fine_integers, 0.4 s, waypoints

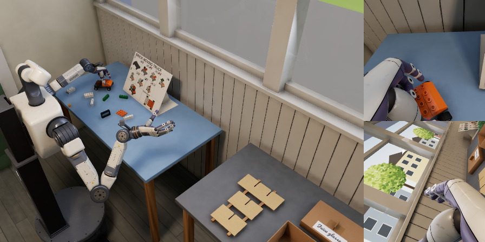R 481 -471 366, 93 -1 36, -2 -100 1, 96, tips 15 -12 123, 21 106 124, 4 106 125, -13 107 122, -28 104 102. L 670 432 73, 19 -29 -94, -82 -57 0, 51, tips 16 -1 124, 15 -92 125, 7 -43 70, -10 -40 60, -22 -40 54. Base. Camera -289 -1476 1410, 51 57 -65, 74 -67 -2
48094,-47094,36629,17637,-56,25757,9600,1494,-1204,12306,2112,10566,12424,394,10634,12532,-1255,10669,12162,-2814,10436,10222,67005,43211,7342,26043,-13606,4615,5130,1585,-144,12446,1544,-9225,12543,664,-4323,6978,-990,-4015,6036,-2191,-4009,5392,0,0,0

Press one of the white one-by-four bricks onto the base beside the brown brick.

48035,-47022,36640,17627,-54,25758,9600,1492,-1200,12307,2113,10562,12425,393,10631,12533,-1256,10666,12164,-2815,10434,10224,59968,41647,7303,19801,-19517,4539,4978,1558,-199,12449,1522,-9134,12547,665,-4398,7367,-991,-4026,6324,-2071,-3881,5926,8,-7,0
